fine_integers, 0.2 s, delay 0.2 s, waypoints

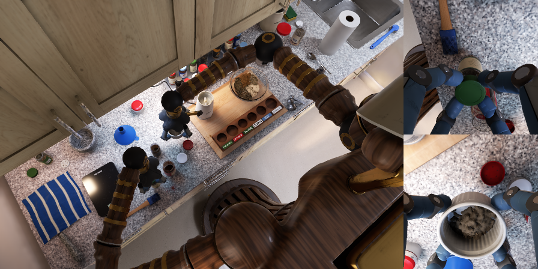R 584 131 147, 1 0 -100, -28 96 0, 82, tips 0 -49 178, 50 0 178, 0 53 178, -50 0 178. L 453 355 148, -9 -1 -100, 80 60 -7, 36, tips 0 28 178, 28 0 178, 0 -28 178, -27 0 178. Base. Camera 171 337 1333, 25 -23 -94, -60 -80 3
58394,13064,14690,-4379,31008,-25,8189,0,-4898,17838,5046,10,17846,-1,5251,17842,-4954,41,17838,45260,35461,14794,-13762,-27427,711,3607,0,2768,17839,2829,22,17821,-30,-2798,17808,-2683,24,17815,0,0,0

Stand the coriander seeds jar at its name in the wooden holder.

54162,7693,17717,-4547,31076,-20,6758,0,-3422,17371,2846,110,17046,-160,2949,17142,-2754,341,17138,42825,33101,15564,-14872,-26335,1202,2130,0,782,16784,33,-123,16222,9,-93,16304,-78,169,16314,7,-23,1
